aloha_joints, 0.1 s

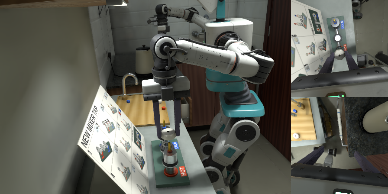R joints 120 53 -97 109 -67 100 -123, 400 -241 1070, 0 0 -100, 0 -100 0, 128. L joints 102 100 -82 80 84 -110 -98, 273 671 1002, 0 0 -100, -97 -24 0, 44. Torso joints 343. Base. Camera 188 1274 1367, 22 -90 -37, -98 -20 -9
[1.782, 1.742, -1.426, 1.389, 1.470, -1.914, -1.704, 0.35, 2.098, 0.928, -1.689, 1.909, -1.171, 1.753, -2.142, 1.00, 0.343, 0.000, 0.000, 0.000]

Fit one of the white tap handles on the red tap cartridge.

[1.763, 1.752, -1.450, 1.370, 1.472, -1.867, -1.730, 0.26, 2.098, 0.929, -1.689, 1.908, -1.171, 1.753, -2.143, 1.00, 0.343, 0.000, 0.000, 0.000]
